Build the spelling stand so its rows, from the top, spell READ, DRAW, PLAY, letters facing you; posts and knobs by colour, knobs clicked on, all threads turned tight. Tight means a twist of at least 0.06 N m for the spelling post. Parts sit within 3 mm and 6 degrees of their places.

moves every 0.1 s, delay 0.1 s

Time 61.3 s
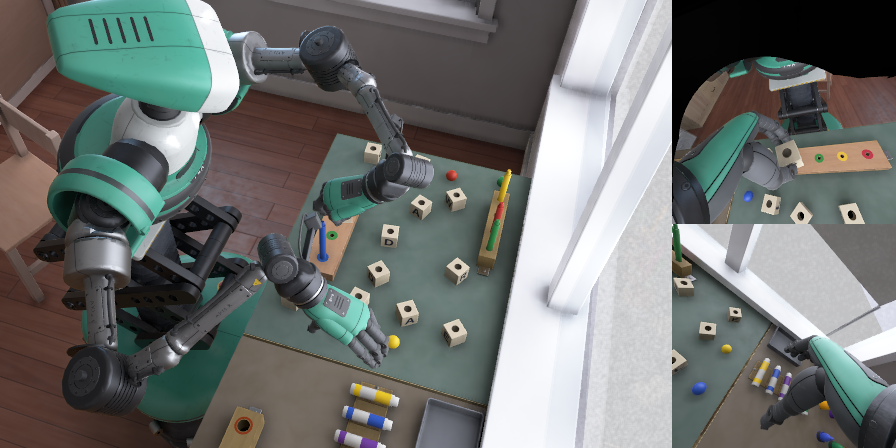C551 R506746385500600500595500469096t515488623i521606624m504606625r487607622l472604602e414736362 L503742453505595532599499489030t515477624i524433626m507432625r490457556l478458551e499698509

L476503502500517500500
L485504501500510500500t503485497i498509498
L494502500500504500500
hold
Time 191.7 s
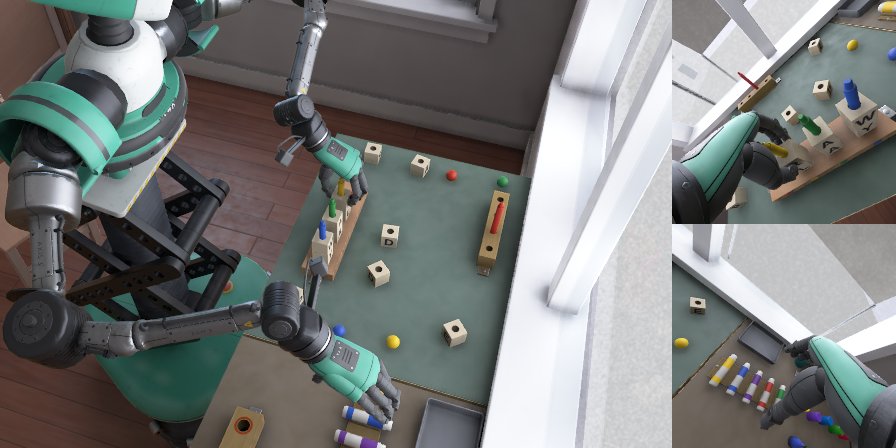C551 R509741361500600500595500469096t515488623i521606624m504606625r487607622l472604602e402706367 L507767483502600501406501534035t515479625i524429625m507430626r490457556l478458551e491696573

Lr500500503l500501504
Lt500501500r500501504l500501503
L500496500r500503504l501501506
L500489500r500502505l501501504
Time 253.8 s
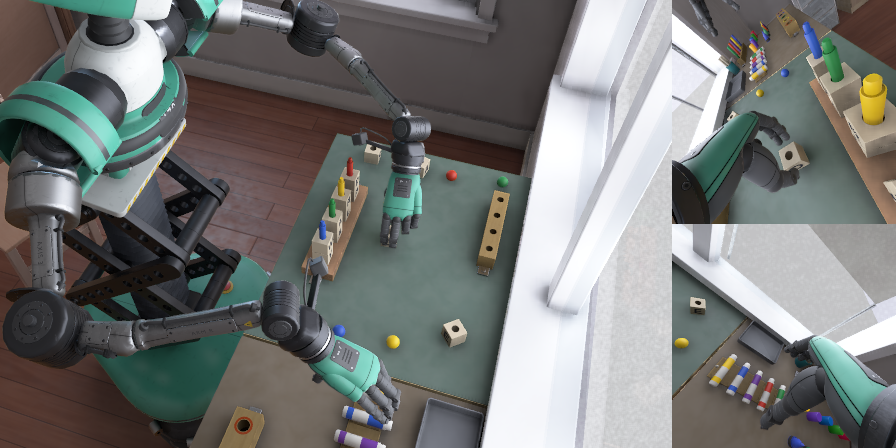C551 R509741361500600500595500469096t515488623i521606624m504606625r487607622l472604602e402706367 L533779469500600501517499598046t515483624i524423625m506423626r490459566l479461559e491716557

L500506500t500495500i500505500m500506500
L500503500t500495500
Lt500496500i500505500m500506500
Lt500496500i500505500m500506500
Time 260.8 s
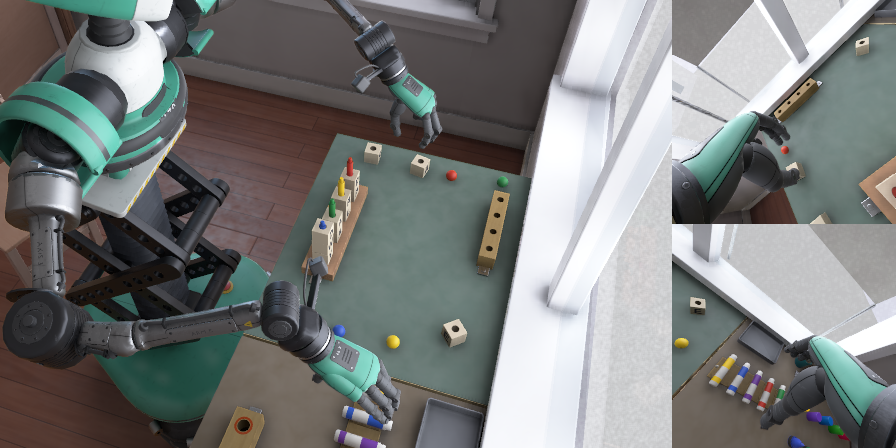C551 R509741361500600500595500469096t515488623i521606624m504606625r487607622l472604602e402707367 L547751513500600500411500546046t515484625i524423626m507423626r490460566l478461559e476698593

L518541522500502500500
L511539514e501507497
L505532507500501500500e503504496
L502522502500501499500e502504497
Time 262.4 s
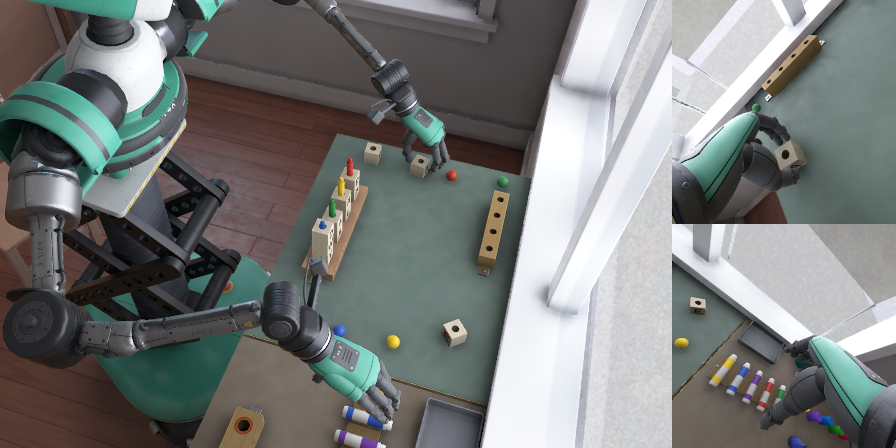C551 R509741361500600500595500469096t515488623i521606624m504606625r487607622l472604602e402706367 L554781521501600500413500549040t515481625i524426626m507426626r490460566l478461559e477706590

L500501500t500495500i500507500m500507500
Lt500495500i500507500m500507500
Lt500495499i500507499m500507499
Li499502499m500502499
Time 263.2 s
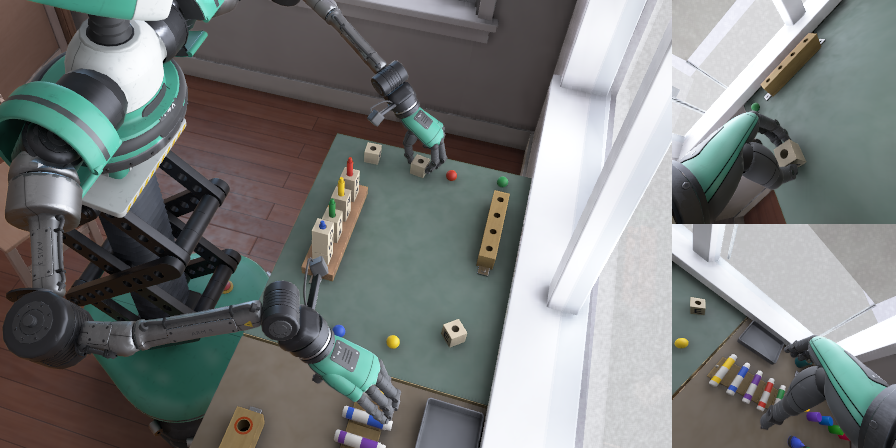C551 R509741361500600500595500469096t515488623i521606624m504606625r487607622l472604602e402706367 L554781521501600500413500549030t515477624i524432625m506432626r490460563l479461557e477706590

Lr500500497l501500498
L500495500r500500497l500500498
L500488500
L499475499i499508498r500499497l500500498
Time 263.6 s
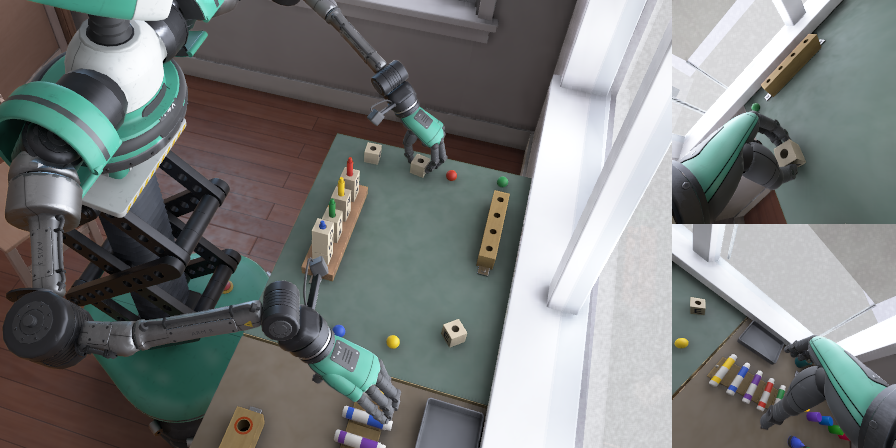C551 R509741361500600500595500469096t515488623i521606624m504606625r487607622l472604602e402706367 L554779521501600500413501550030t515477624i524433626m506432625r490460560l479460555e477705591

L497462498500499500500
L494452494500498500500r500499497l500499498
L490448490500497500500
L485450484500497501500
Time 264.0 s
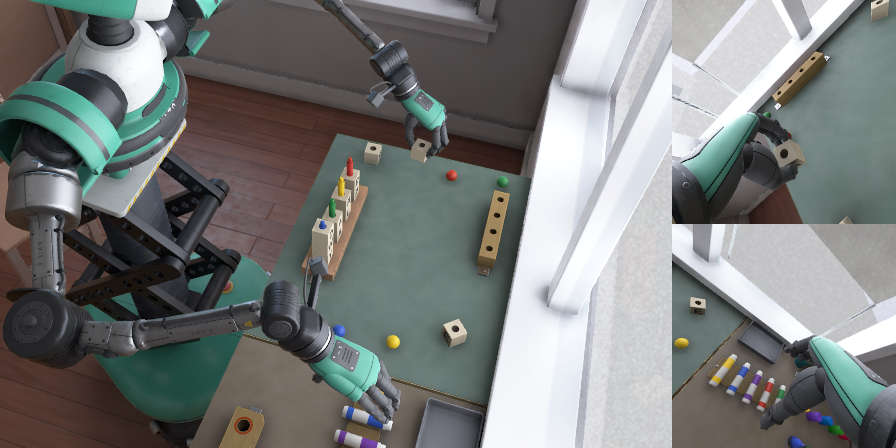C551 R509741361500600500595500469096t515488623i521606624m504606625r487607622l472604602e402706367 L552762519501600500412501547030t515477624i524433626m506432625r490459557l478459552e475700594

L479454479500497501500r500499499l500499499e502487500
L474461473500497501500
L469469468501497500500
L466479464500497500500
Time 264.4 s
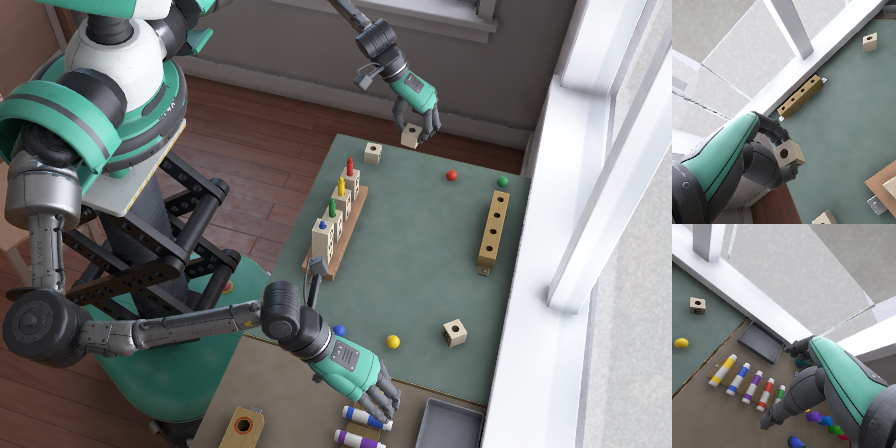C551 R508741361500600500595500469096t515488623i521606624m504606625r487607622l472604602e402706367 L542746509501600500410500543030t515477624i524433626m506432625r490458556l478458551e477697593

L464485463500496500500
L465491464500496501500
L467496466500497501500e517502480
L467499466500498500500e518501476
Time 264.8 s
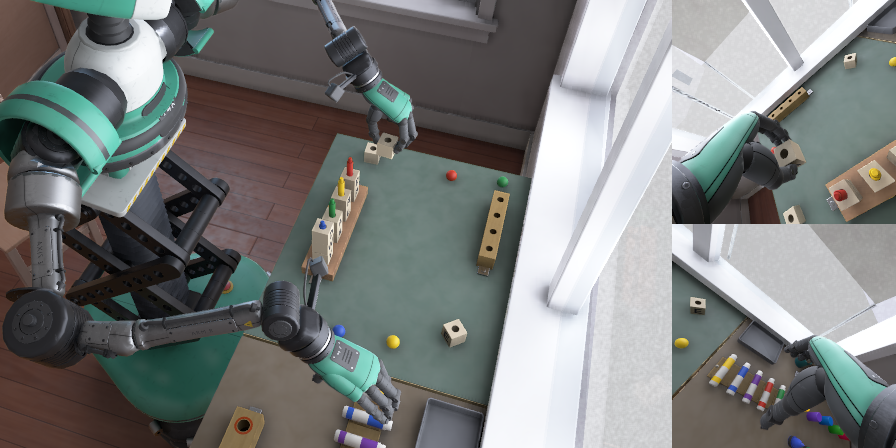C551 R509741361500600500595500469096t515488623i521606624m504606625r487607622l472604602e402706367 L528742494501600500408501538030t515477624i524433626m506432625r490458556l478458551e482698586

L464500464500497500500
L462500461
L462502461500498501500
L465502464500498501500
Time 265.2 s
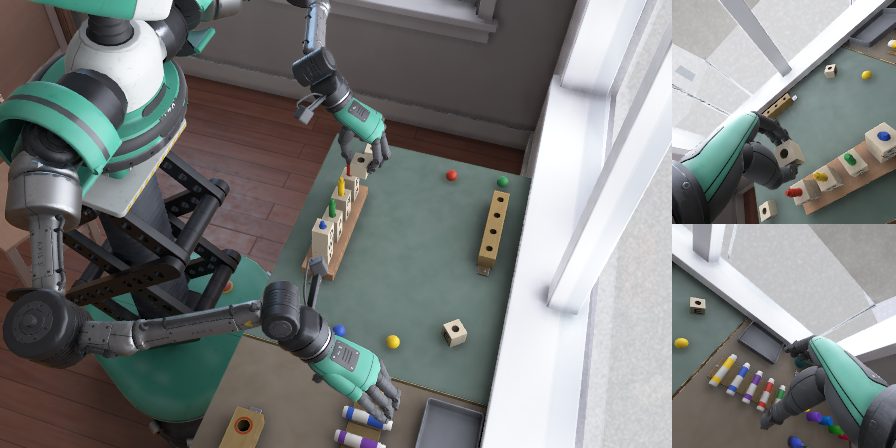C551 R509741361500600500595500469096t515488623i521606624m504606625r487607622l472604602e402706367 L513742479501600500406501535030t515477624i524433626m506432625r490458556l478458551e490700573

L470503469
L477503477500499500500
L485503485
L492503492
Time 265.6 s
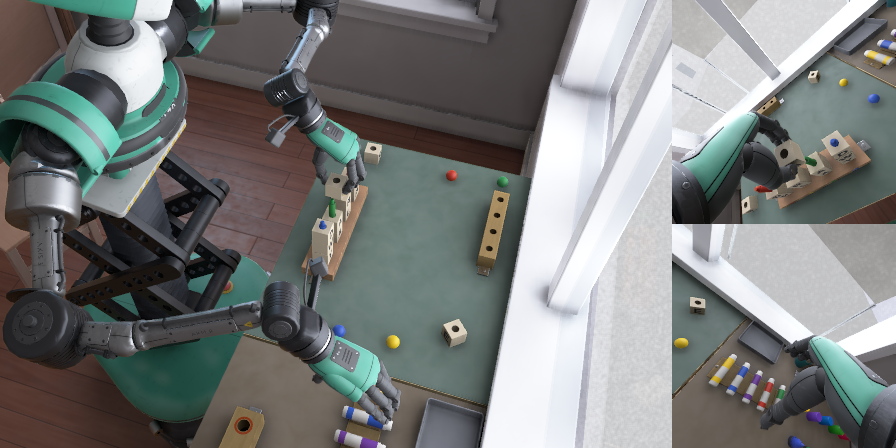C551 R509741361500600500595500469096t515488623i521606624m504606625r487607622l472604602e402706367 L503743469500600500406500533030t515477624i524433626m506432625r490458556l478458551e494703562

hold
hold
hold
L500504501499499500500
L500508501499498500500e499501502
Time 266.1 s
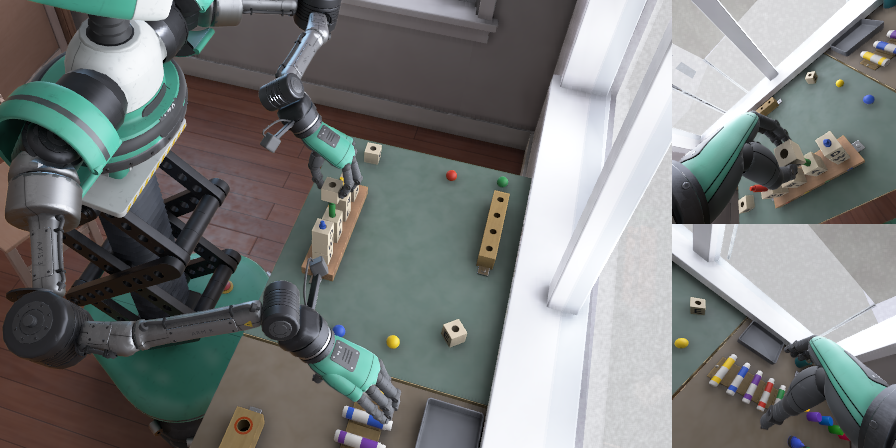C551 R509741361500600500595500469096t515488623i521606624m504606625r487607622l472604602e402706367 L502744468500600500406500533030t515477624i524433626m506432625r490458556l478458551e494704561

L500512501e499502501
L500512500
L499516500
L500518500
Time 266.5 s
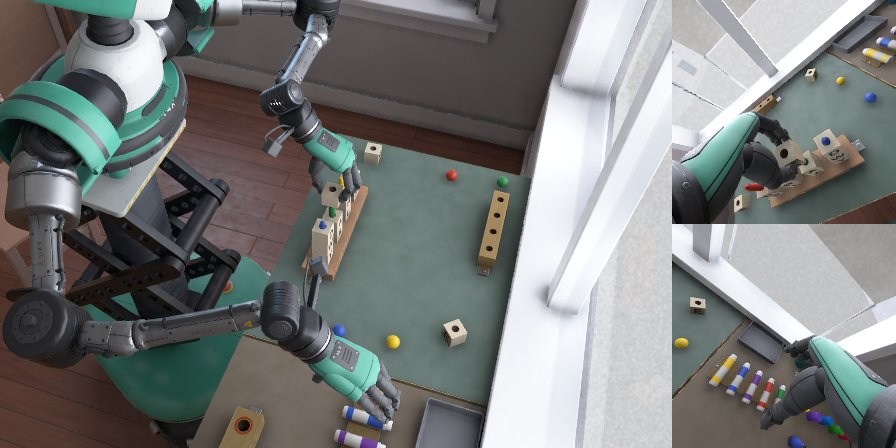C551 R509741361500600500595500469096t515488623i521606624m504606625r487607622l472604602e402706367 L502749468500600499405500532030t515477624i524433626m506432625r490458556l478458551e494705561

L500520501
L500519501
L500515500
L500510500t501488498i499506499m500506499r500499499
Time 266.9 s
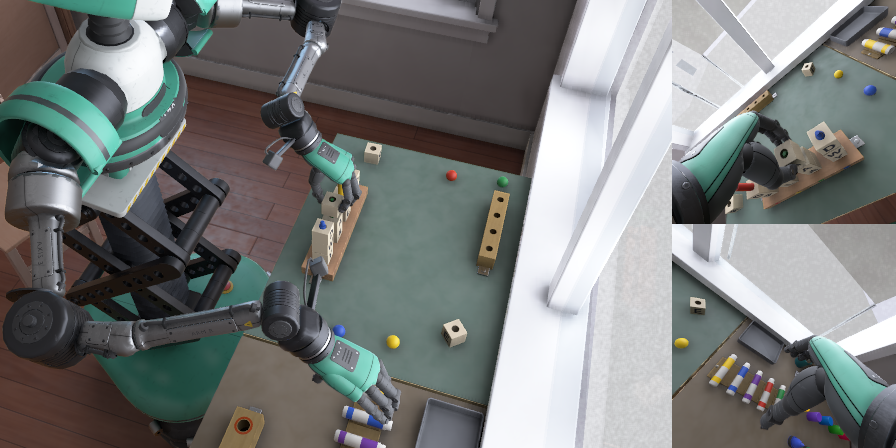C551 R509741361500600500595500469096t515488623i521606624m504606625r487607622l472604602e402706367 L502756469500600499405500532030t515477624i524433626m506432625r490458556l478458551e493708562

L500505500t500496499i500502499m500502499r500499500
Lt500501500i500499500m500499500r500501500
L500501500500499500500t500501500i500499500r500501500
Lt500501500i500498500m500498500
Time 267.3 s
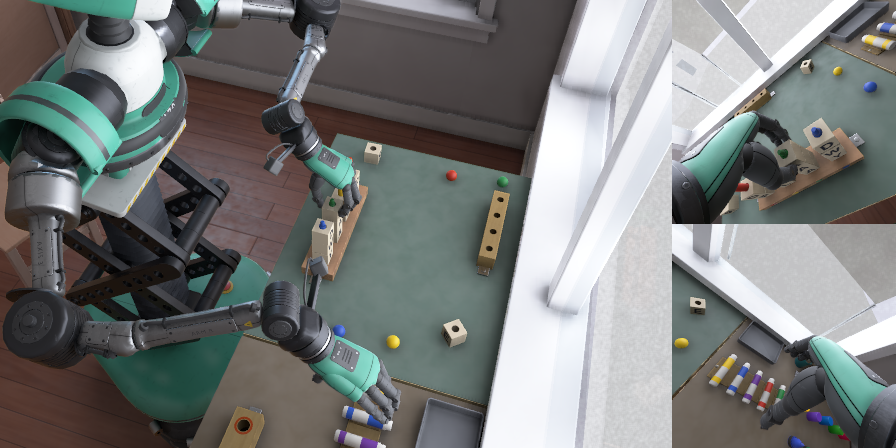C551 R509741361500600500595500469096t515488623i521606624m504606625r487607622l472604602e402706367 L502759469500600499405501532032t515478624i524432626m507431626r490458556l478458551e492710562

L499500500t500502500i500497500m500497500
Lt500504500i500494500m500494500r500500502l500501501
Lr500501504l500501504
Lt500501500l500501503
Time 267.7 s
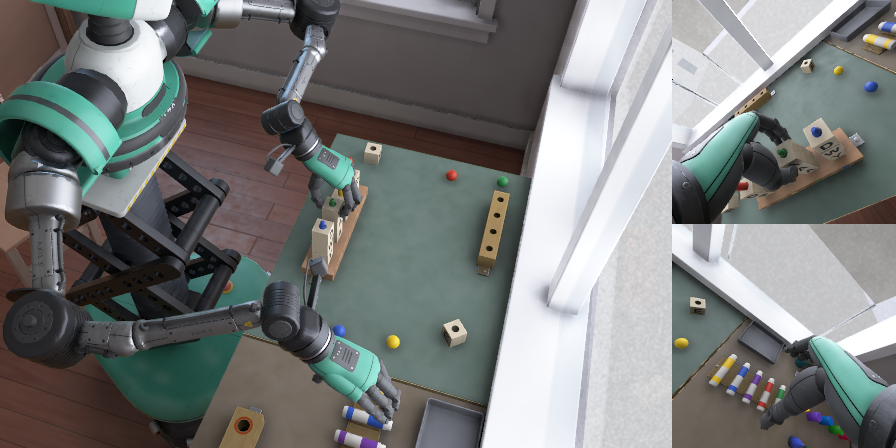C551 R509741361500600500595500469096t515488623i521606624m504606625r487607622l472604602e402706367 L502759469500600499405501531040t515481624i524427626m507427626r490458557l478459552e492710561

Lr500501506l501502503
Ri501500500r500492501l500499501 Ll501502503
Ri502500500m501500500r500462496l502480507 Lr500500504l501501503
Ri502500500m502500500r502437471l505448498
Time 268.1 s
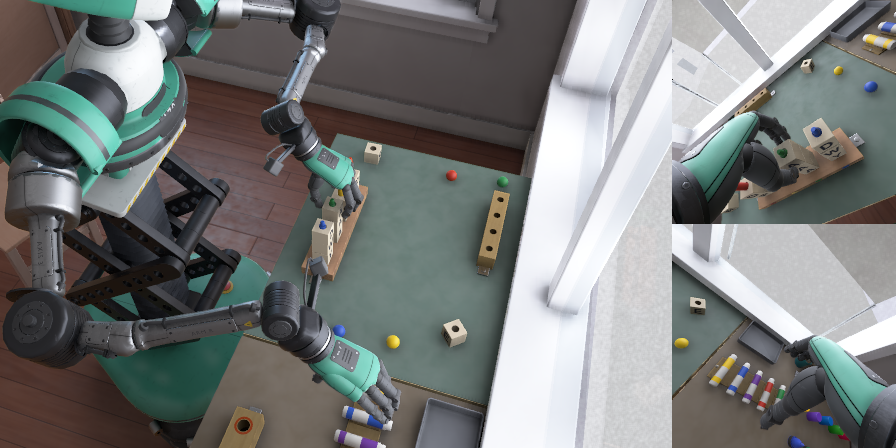C551 R509741361500600500595500469096t515488623i522605624m504606625r487601622l472603603e402706367 L502759469500600499405501531042t515482624i524425626m507425626r490460564l479461557e492710561

Rm502500500r502447450l507438471 Lr500500502l500500502
Rr502474452l505459452
Rr501496473
Rl500500483
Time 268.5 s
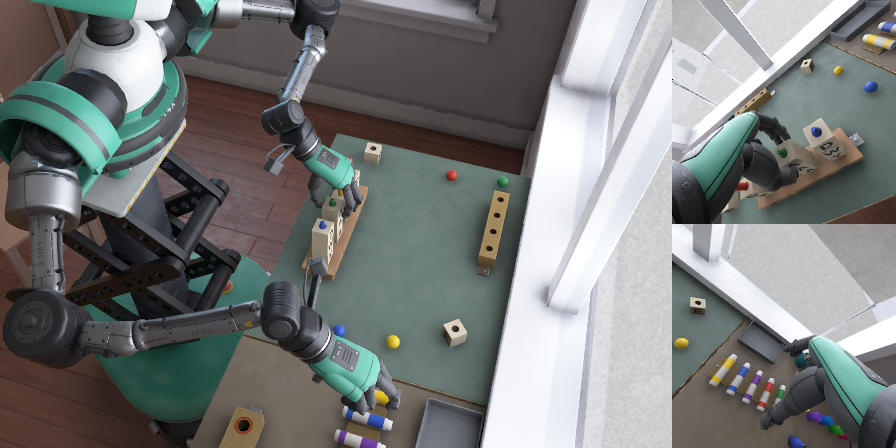C551 R509741361500600500595500469096t515488623i523606624m506606625r490540572l479537569e402706367 L502759469500600499405501531042t515482624i524425626m507425626r491460566l479461559e492710561

Rr500500497l500501496
R503499503t500505501i500491501m500494500r500500499l501501498 L500496500
R508498508499499500500t500511501i500486501m500489500 L500490500
R518497518498496501500t500512501i501486500m500488500 L503481502e503488503
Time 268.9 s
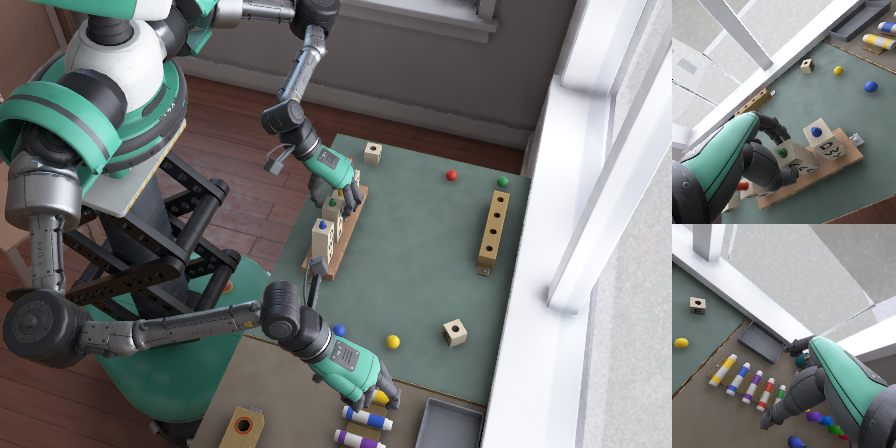C551 R509741361500600500595500469096t515489623i523603625m506605625r490540566l478539561e402706367 L502759469500600499405501531042t515482624i524425626m507425626r491460566l479461559e492710561

R528498529497493501500t500513500i501489500m500488500 L507473506
R537498537496491501500t500512500i500488500m500488500 L516469514
R540499540494489501500t500513500i500488500m500488500 L526471523
R539499540494487501500t500511500i500495500m500488500 L534476529
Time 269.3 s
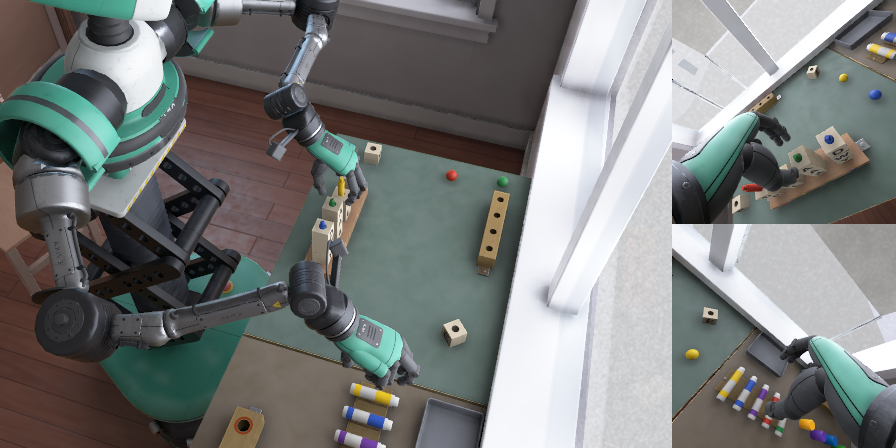C551 R521741373498600495598501478063t515507624i524583625m506587625r490540566l479539560e418709372 L506748472500600499405501531042t515482624i524425626m507425626r491460566l479461559e492703567

R536499538494487500500t500504500i500496500m500495500 L539483533
R534500535493487500500t500503500m500496500 L541489535
R534502536493487500500t500501500 L541493535e485489528
R536506537493486499500t500507499i500496499m500496499r500500498l500500498 L541496535
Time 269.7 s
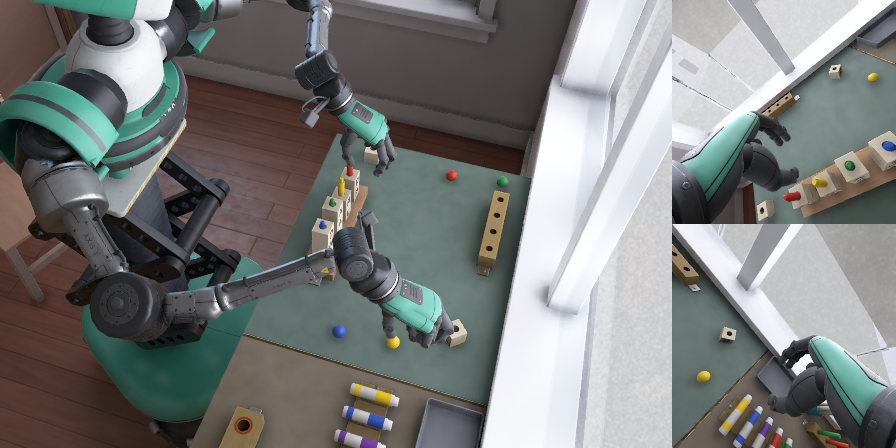C551 R536741387499599486600501497048t515514624i524577625m506578625r490540566l479539560e433709381 L522741485500600499405500531042t515482624i524425626m507425626r491460566l479461559e487699579

R537512538493485499500t500501500i500499500m500499500r500500499l500500499 L542498536501500499500
R535522537492484498500i500501500 L542500536
R532530534492485498500r500500501l500500501 L542499535
R526540528493486498500t500499500e518507527 L541499535
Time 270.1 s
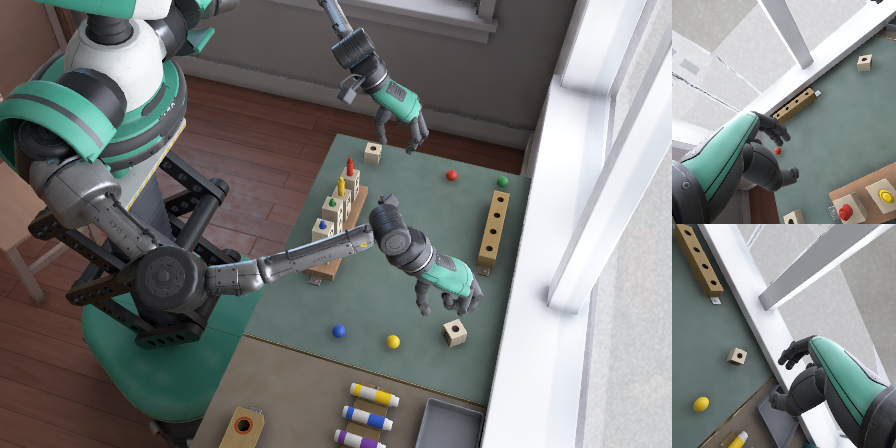C551 R551747402504597476598501518045t515517624i524576625m506577625r490540565l479539559e445710394 L539741500500600500405500531042t515482624i524425626m507425626r491460566l479461559e482697587

R520546521494487498500e513510523 L540499535
R513547514496489497500e507514518 L537500532
R507544508497492498500 L532499527
R503534503498495498500 L524498520
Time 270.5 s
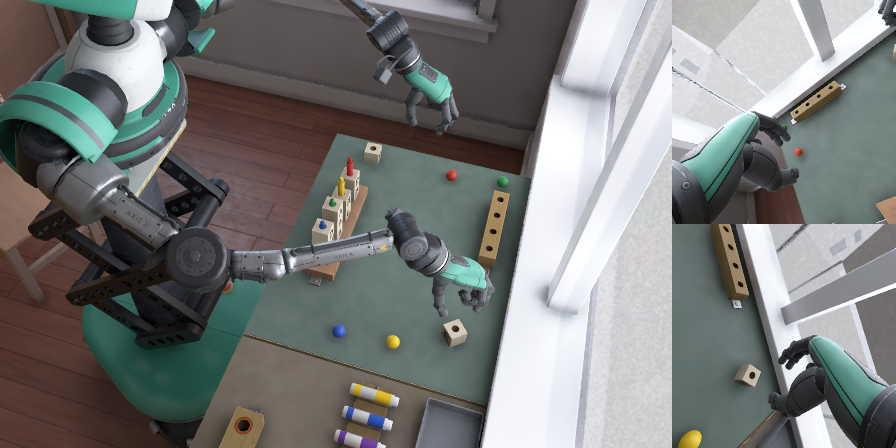C551 R559764410510595469594501534046t515516624i524577625m506577625r490540566l479539560e449714402 L555741513500600500405500531042t515482624i524425626m507425626r491460566l479461559e481696589

R500523501499497499500 L515499514
R500512500 L508500507
R499505500 L503500503
hold
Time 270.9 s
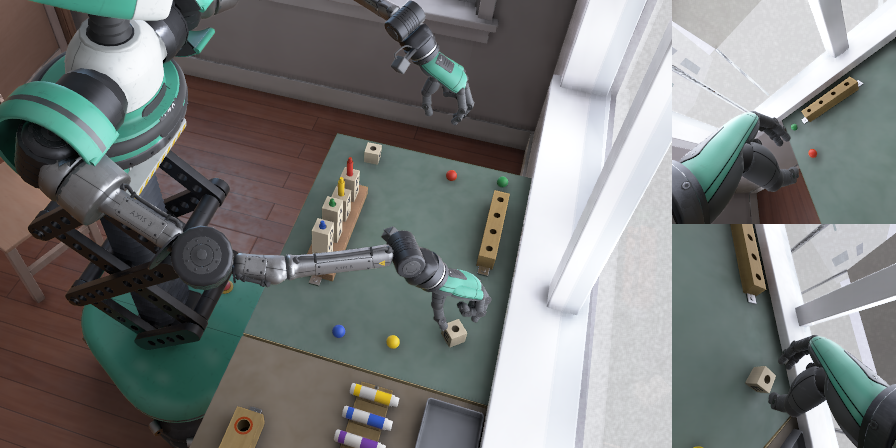C551 R560773410512594468593500537046t515516624i524577625m506577625r490540566l479539560e449716405 L561740518501600500405501531042t515482624i524425626m507425626r491460566l479461559e481696589

hold
hold
R500506499
R500513499
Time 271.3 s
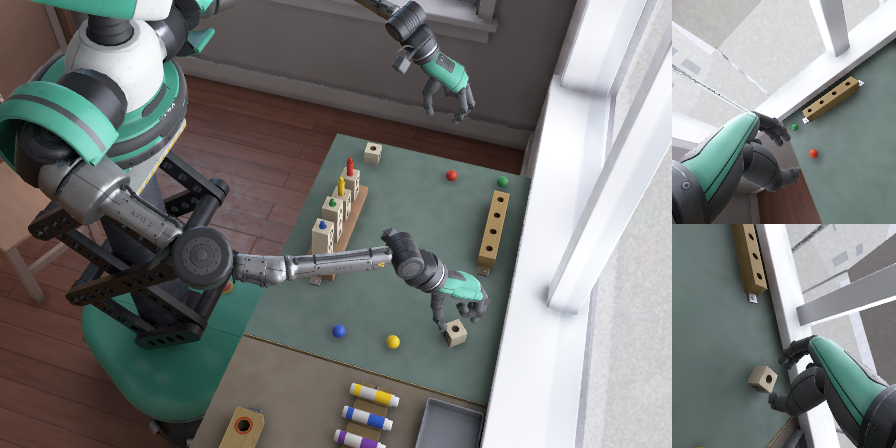C551 R559773410513594468593500537046t515516624i524577625m506577625r490540566l479539560e449717405 L561740518501600500405501531042t515482624i524425626m507425626r491460566l479461559e481696589

R500519500
R500519500
R500516500
R500511500t500503500i500498500m500497500
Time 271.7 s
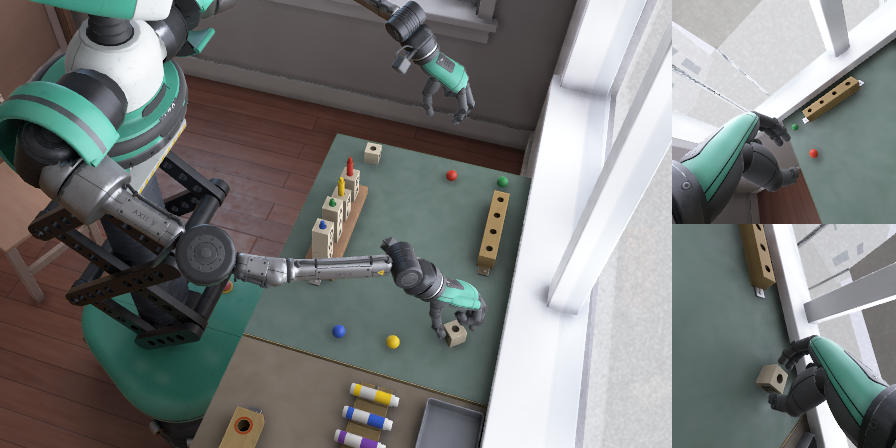C551 R560781410512594469593500537046t515516624i524577625m506577625r490540566l479539560e450719408 L561740518501600500405501531042t515482624i524425626m507425626r491460566l479461559e481696589

R500506500t500505500i500495500m500495500
Rt500505500m500495500
Rt500504500i500496500m500495500
Rt500504500i500496500m500495500
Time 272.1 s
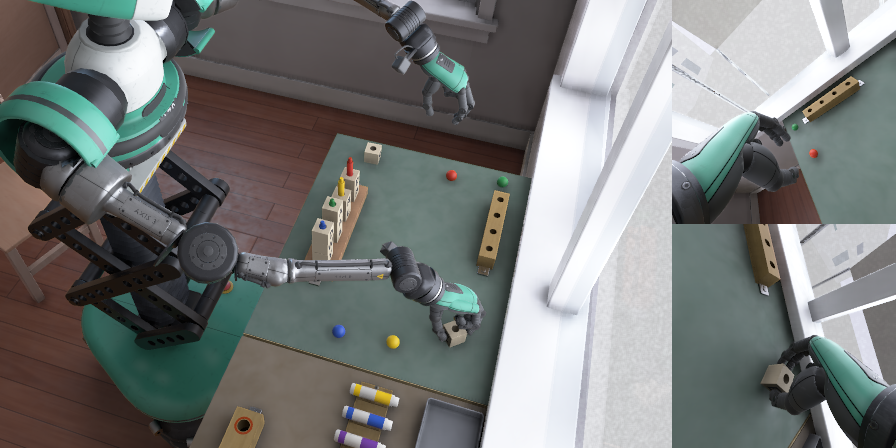C551 R560783410513594468593500537036t515521624i524572625m506571625r490540566l479539560e450719409 L561740518501600500405501531042t515482624i524425626m507425626r491460566l479461559e481696589

Rt500504500i500496500m500495500
Rt500504500i500496500m500498500
Rt500499500i500496500m500500499
Rt500504499i500499500m500497499
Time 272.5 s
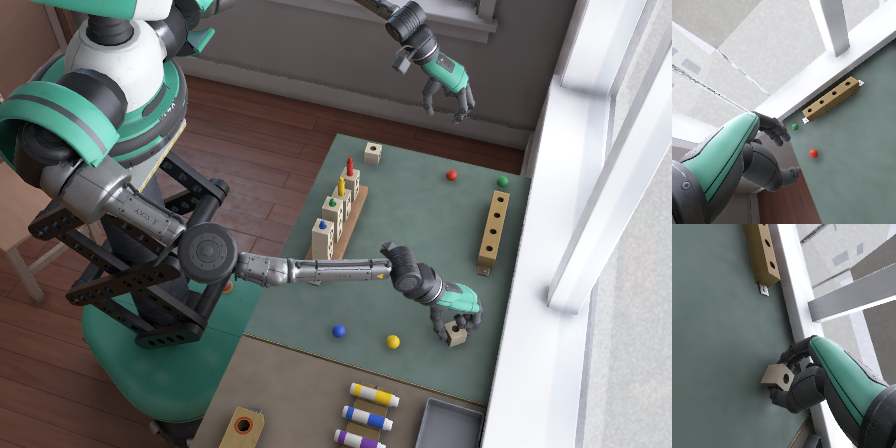C551 R560782410513594468593500537032t515522625i524569625m506569626r490540566l479539560e450719409 L561740518501600500405501531042t515482624i524425626m507425626r491460566l479461559e481696589

Rt501510498i499497499m500494498r500501498l500500498
Rt501516497i499496499m500493498r500500497l501500497
Ri499494499m500493498r500500497
R499496500t501515497m500492498r500500497l501501497
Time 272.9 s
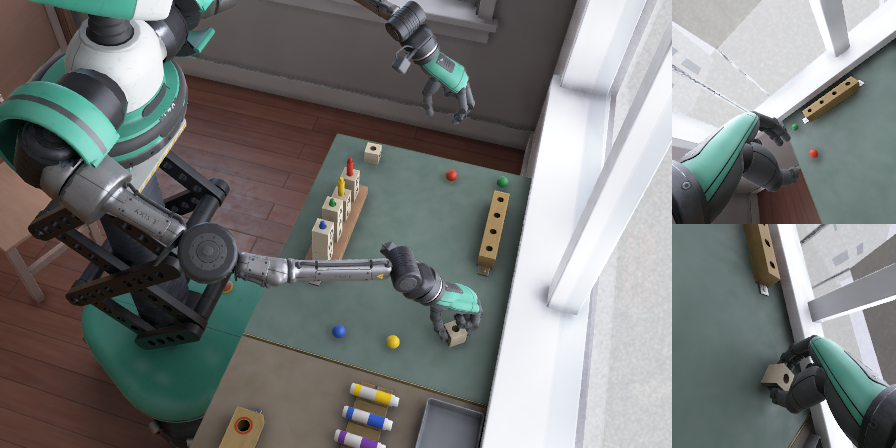C551 R560783410513594468593500537030t516524624i523569625m506568625r490540564l479539558e450719409 L561740518501600500405501531042t515482624i524425626m507425626r491460566l479461559e481696589

R499488500i500493498r500500497
R499475501499502500500r500500497l500500498
R498460503499504500500r500500497l500500498
R495450508500506500500
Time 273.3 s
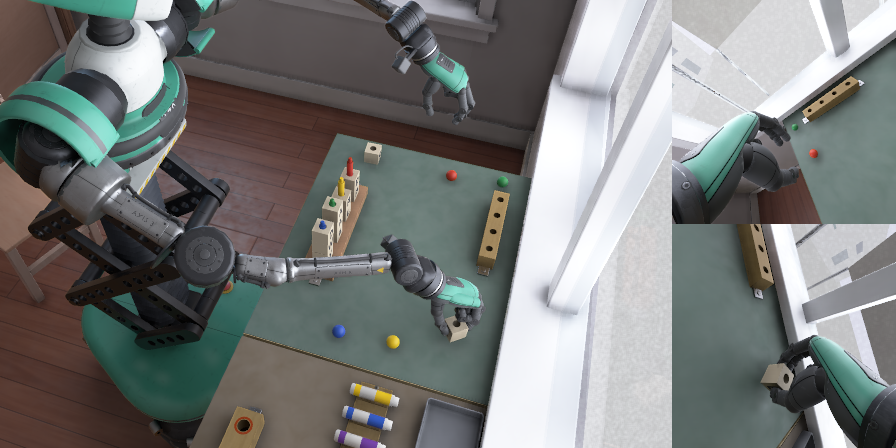C551 R559774411512594467594500535029t516524624i524568625m506568626r490540560l479540554e449717405 L561740518501600500405501531042t515482624i524425626m507425626r491460566l479461559e481696589

R491447512500508500500r500501497l500501498e497485482
R486450519500509500500e497486485
R481455526500510500500e498489490
R476462533501511501500r500501499l500501498e499493495
